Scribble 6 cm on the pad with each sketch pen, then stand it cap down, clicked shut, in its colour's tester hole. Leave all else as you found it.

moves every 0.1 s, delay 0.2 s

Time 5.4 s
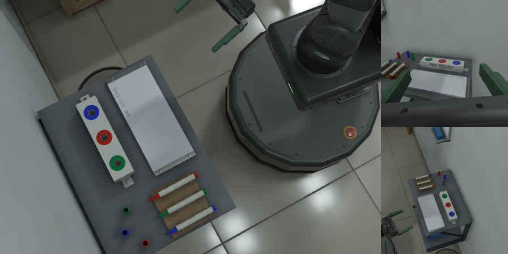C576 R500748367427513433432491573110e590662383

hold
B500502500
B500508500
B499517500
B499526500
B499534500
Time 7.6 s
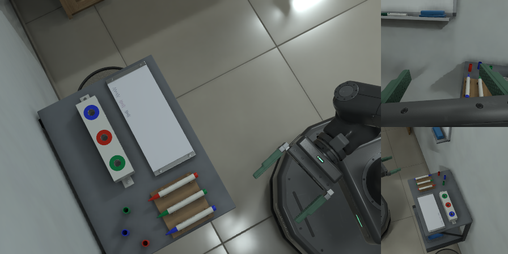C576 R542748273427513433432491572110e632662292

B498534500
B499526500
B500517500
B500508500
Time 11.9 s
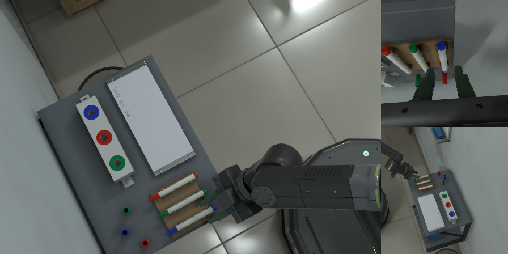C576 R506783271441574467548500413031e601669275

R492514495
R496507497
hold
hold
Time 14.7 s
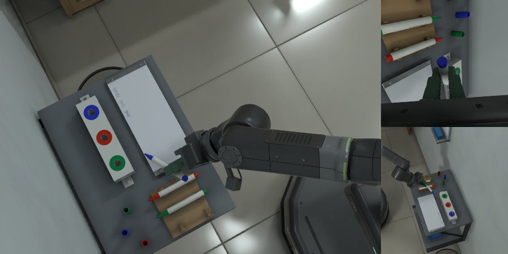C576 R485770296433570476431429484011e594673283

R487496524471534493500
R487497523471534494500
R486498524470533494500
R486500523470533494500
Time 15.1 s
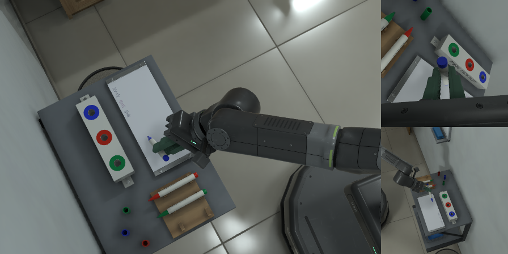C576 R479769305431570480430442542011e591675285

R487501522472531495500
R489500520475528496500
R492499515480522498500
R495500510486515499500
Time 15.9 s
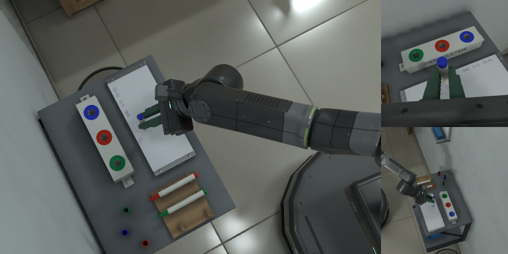C576 R470769321427567486482500598011e583680291

R502505500
R502510499
R501507496
R501503492
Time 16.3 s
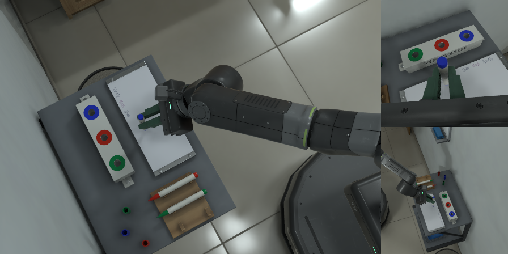C576 R470771321427567487482500598011e583680291

R504503490
R508503492
R510503493
R509503493
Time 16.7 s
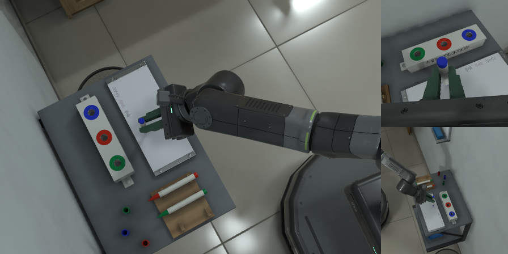C576 R471771319426567488482499598011e583680291

R506503491
R503503489
R501503488
R501503488
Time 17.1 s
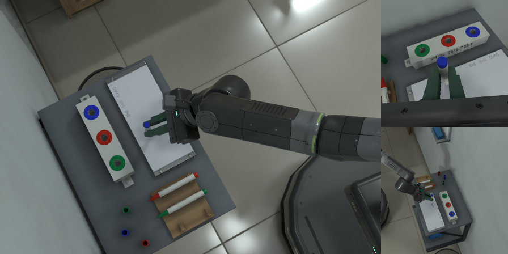C576 R473771316427567487482499598011e585678289

R504503490
R508503492
R510503493
R509503493
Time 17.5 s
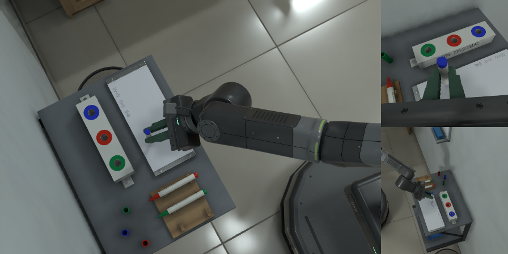C576 R474771312426567487482499598011e587677287

R506503491
R503503489
R501503488
R501503488
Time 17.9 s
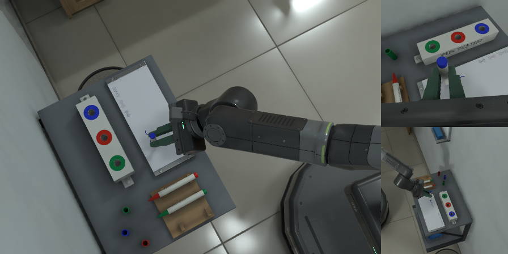C576 R477771310426567487482499598011e588676286

R504503490
R507502491
R507497492
R506492493
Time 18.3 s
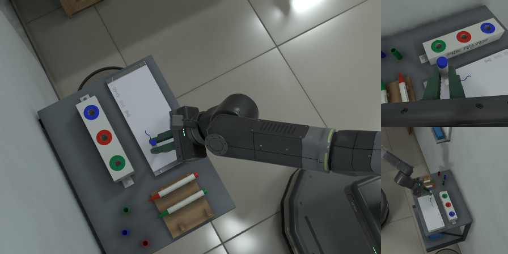C576 R477771307427567487482499598011e589675285

R503491496
hold
hold
R501499500
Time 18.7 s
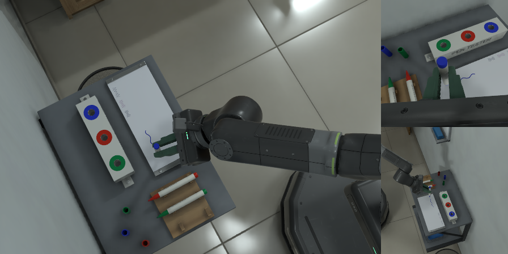C576 R479769304427567487482500598011e592674283

R501497500
R501490500
R500482497
R495479484500498500500
R489482469500497500500
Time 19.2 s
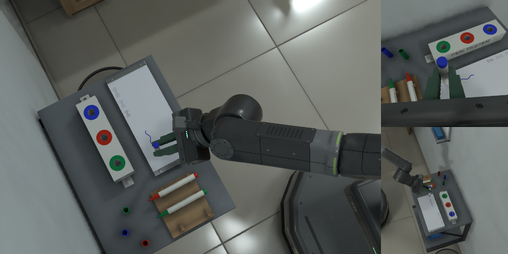C576 R479766305427567487482500598011e593673283

R483490456500495500500
R478496447500494501500
R477499444500494501500
R478498445500494500500
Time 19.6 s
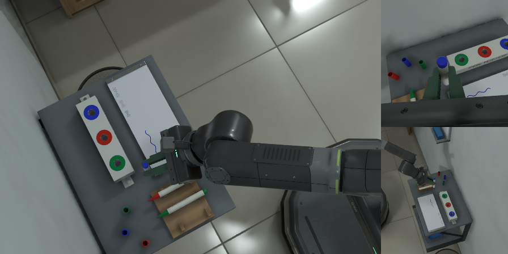C576 R473760290429568483476500597011e593673278

R480499450499494500500
R483500457499495501500
R489503469500497501500
R494505481500498500500
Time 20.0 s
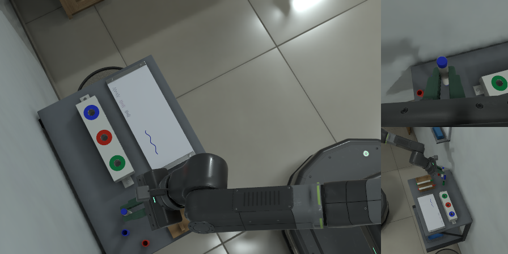C576 R463760267430568476468500595011e587676271

R498503491
hold
R501499500
hold
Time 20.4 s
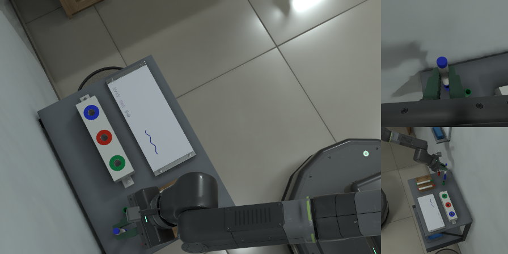C576 R460762260431568474466501594011e583678267

R501500500
R501503500
R501508500500499501500
R501513500
R501515500
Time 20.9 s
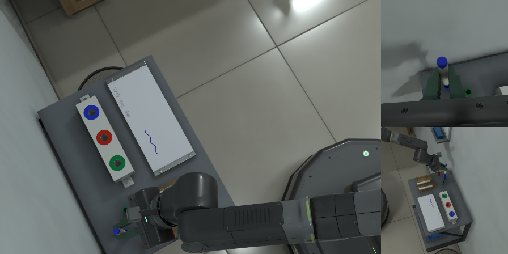C576 R460763259431567474465501594011e583678267

R501514500
R501512500
R501509500
R501507500
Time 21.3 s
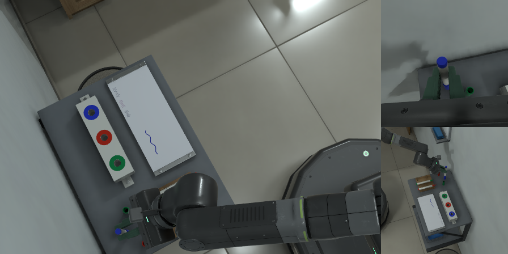C576 R460770259431567474465500594011e580680267

hold
R501505500
hold
hold
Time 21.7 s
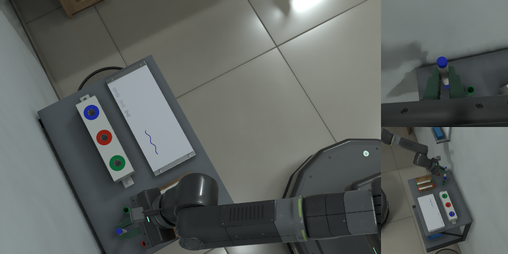C576 R460771260430566473465500594011e579681267

R501497500
R501487500
R501472500
R500464505500501500500
R494472524500503500500
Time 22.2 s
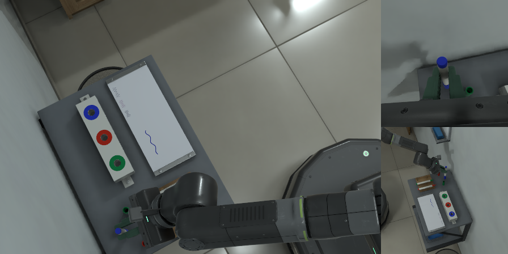C576 R460766260431567474465500594011e582679267

R487487543500505500500
R484496552500506500500
R484499554500506500500
R484498554500506500500
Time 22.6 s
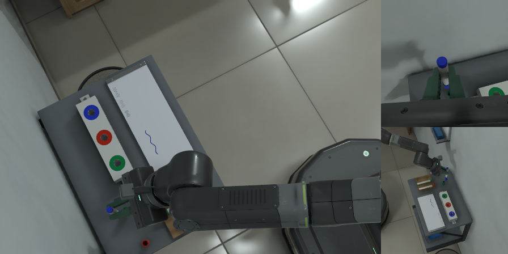C576 R456758273430567477470501595011e582679271

R484499555501507500500
R484499555501507501500
R484499554500507501500
R484499554500507500500
